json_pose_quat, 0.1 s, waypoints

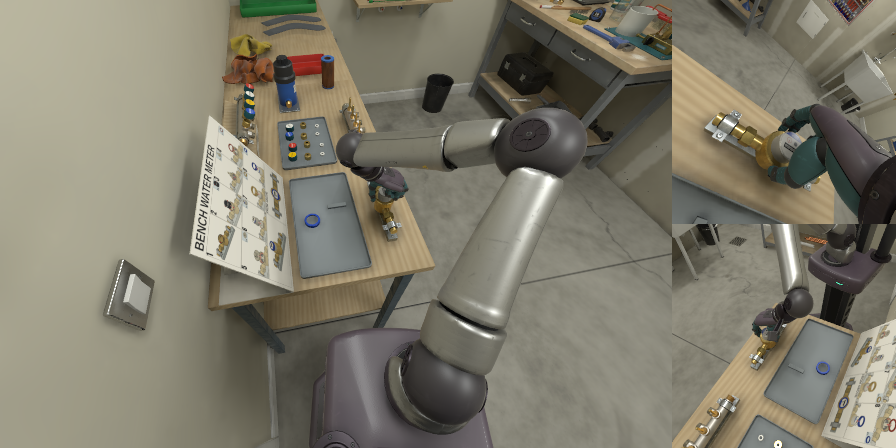R 547 32 71, 0 0 -100, 24 -97 0, 52, tips 14 13 124, 24 79 125, 6 80 125, -10 41 58, -21 40 53. Camera 14 157 688, 57 2 -82, 4 -100 0
{"arm": {"position": [0.547, 0.032, 0.071], "rotation": [0.000, -0.992, -0.122, -0.001], "gripper": 0.052, "thumb": [0.014, 0.013, 0.124], "index": [0.024, 0.079, 0.125], "middle": [0.006, 0.080, 0.125], "ring": [-0.010, 0.041, 0.058], "little": [-0.021, 0.040, 0.053]}}

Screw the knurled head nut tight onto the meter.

{"arm": {"position": [0.546, 0.032, 0.071], "rotation": [-0.001, -0.994, 0.108, -0.001], "gripper": 0.038, "thumb": [0.017, 0.043, 0.117], "index": [0.023, 0.064, 0.122], "middle": [0.006, 0.065, 0.121], "ring": [-0.010, 0.042, 0.056], "little": [-0.021, 0.040, 0.052]}}
